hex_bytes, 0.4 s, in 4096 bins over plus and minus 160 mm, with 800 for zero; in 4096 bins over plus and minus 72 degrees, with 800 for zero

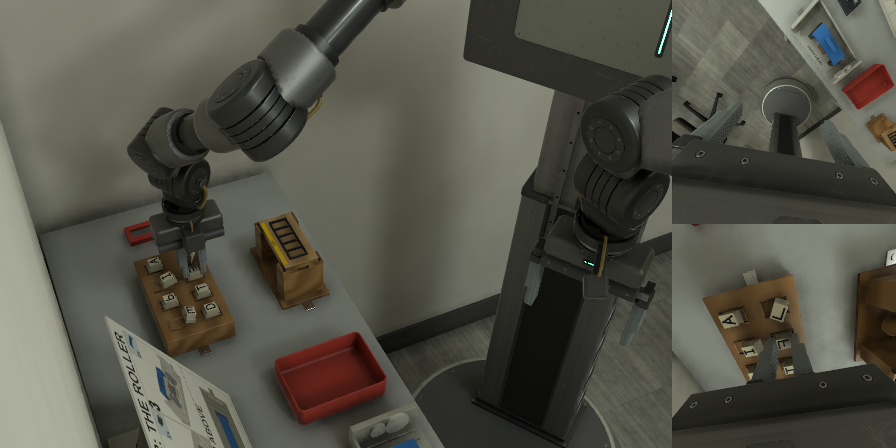R -228 1063 1019, 0 100 0, 91 0 42, 19. L 306 785 682, 0 100 0, -85 0 53, 110. Base. Camera 1905, 1 68 73, 100 -2 0

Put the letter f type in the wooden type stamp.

7FC8007D18018007F8FFF800800800800800800000800800800
